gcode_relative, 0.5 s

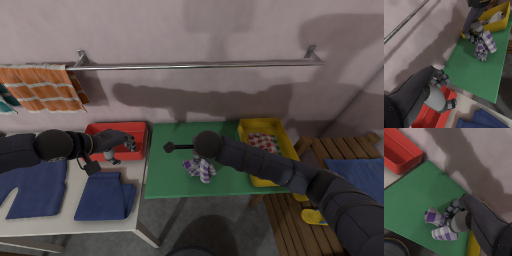R 456 -22 956, -13 -1 -99, 99 5 -13, 0, tips 16 44 122, 22 57 125, 4 55 124, -12 51 122, -28 53 109. L 439 228 1013, 7 -5 -100, -80 60 -9, 43, tips 15 -18 124, 21 -76 125, 4 -76 125, -13 -76 122, -28 -79 109. Base. Head 0 50. Camera 127 0 1527, 64 0 -77, 0 -100 0

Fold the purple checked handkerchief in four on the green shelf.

T1 G91 G1 X23.1 Y0.7 Z-31.5 A-0.4 B7.4 C-0.1 S0.0
T2 G91 G1 X0.0 Y0.0 Z0.0 A0.0 B0.0 C0.0 S43.5
